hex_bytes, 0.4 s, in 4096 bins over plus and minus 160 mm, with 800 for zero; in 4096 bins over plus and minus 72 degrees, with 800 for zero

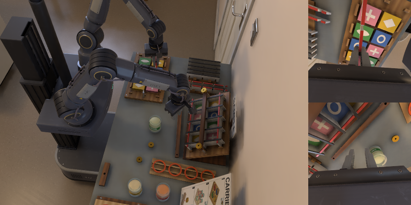R 114 1114 672, 0 100 0, -72 0 -69, 26. L 24 1119 984, 1 100 -2, -100 1 -8, 5. Base. Camera 1245, 1 83 55, 100 -1 0

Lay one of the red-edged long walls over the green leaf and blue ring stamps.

8037FA803800800800C2E7AA984A357FB80D94CFF6800800800
